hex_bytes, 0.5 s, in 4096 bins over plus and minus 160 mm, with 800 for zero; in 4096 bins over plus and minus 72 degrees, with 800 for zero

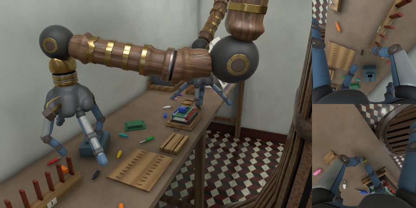R 198 479 1126, 1 100 0, -39 0 -92, 16, tips 0 -18 179, 146 0 158, 0 18 178, -146 0 157. L -240 355 585, 0 100 1, -76 0 -65, 71, tips 0 45 179, 146 0 158, 0 -45 179, -144 0 160. Base. Camera 513, -2 39 92, 100 5 0

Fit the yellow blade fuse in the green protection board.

8058088AA8047F97FDEA5800800800800800800800800800800800800800800800800800800A34800800800800800800800800800800800800800800800
